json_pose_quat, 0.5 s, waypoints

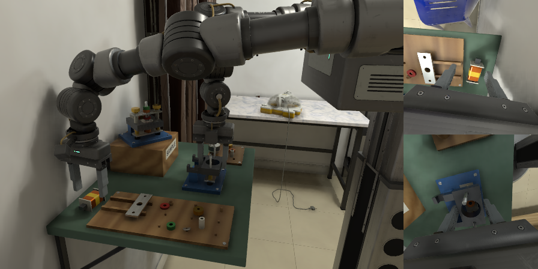R 403 37 63, 0 -1 -100, -99 10 0, 58. L 690 219 63, 0 0 -100, 97 -26 0, 66. Base. Camera 365 804 435, 9 -93 -35, -99 -10 2
{"right": {"position": [0.403, 0.037, 0.063], "rotation": [0.002, 0.670, -0.742, 0.003], "gripper": 0.058}, "left": {"position": [0.690, 0.219, 0.063], "rotation": [0.002, -0.792, -0.610, -0.001], "gripper": 0.066}, "base": [0.000, 0.000, 0.000]}

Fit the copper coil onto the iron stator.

{"right": {"position": [0.403, 0.010, 0.130], "gripper": 0.018}, "left": {"position": [0.690, 0.219, 0.064]}}
